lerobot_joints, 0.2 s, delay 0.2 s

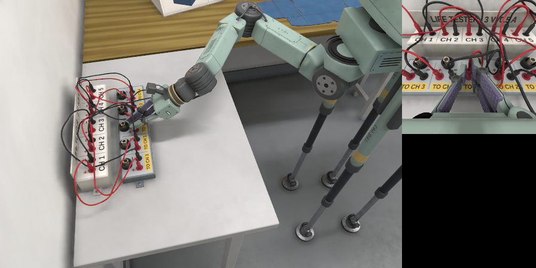R joints 55 97 -84 117 -131 66 69, 856 46 62, 83 6 -56, 8 -100 0, 10. Torso joints 569. Base. Camera 730 664 772, -7 -61 -79, -99 12 0
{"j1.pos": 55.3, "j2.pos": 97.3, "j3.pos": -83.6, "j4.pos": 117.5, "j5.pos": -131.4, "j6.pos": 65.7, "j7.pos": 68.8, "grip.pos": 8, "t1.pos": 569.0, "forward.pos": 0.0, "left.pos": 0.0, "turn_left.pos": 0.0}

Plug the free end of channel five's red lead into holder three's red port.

{"j1.pos": 55.2, "j2.pos": 95.9, "j3.pos": -85.2, "j4.pos": 117.7, "j5.pos": -133.3, "j6.pos": 65.4, "j7.pos": 69.4, "grip.pos": 5, "t1.pos": 568.8, "forward.pos": -0.1, "left.pos": -0.1, "turn_left.pos": 0.0}
